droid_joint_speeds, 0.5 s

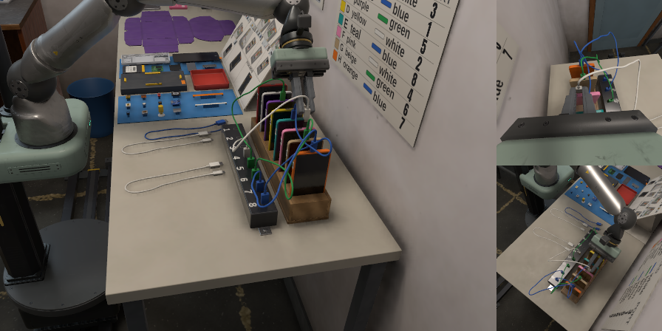R joints 26 44 8 53 -52 72 -98, 639 -410 200, -2 -73 -69, -100 3 0, 11. Torso joints 361. Base. Camera 335 -1148 621, 20 78 -59, 97 -22 4

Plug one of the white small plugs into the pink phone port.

[0.02, -0.07, -0.01, 0.14, 0.00, -0.06, 0.04, 1.00, 0.000, 0.000, 0.000, 0.000]
